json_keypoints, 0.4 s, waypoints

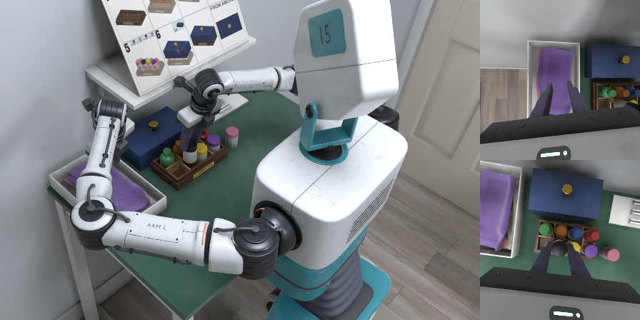R 523 -81 122, 26 -1 -97, -5 -100 0, 39. L 602 150 141, 30 -12 -95, 10 -98 15, 37. Base. Camera -263 754 1194, 41 -58 -70, -76 -64 8
{"right": {"points": [492.5, -79.8, 237.8, 524.6, -51.5, 121.9, 521.8, -110.1, 121.7]}, "left": {"points": [566.0, 164.1, 255.0, 605.1, 122.0, 145.8, 599.5, 178.1, 137.1]}, "base": [0.0, 0.0, 0.000]}

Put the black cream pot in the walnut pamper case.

{"right": {"points": [492.5, -79.7, 224.1, 524.5, -53.3, 108.2, 521.8, -108.1, 108.0]}}
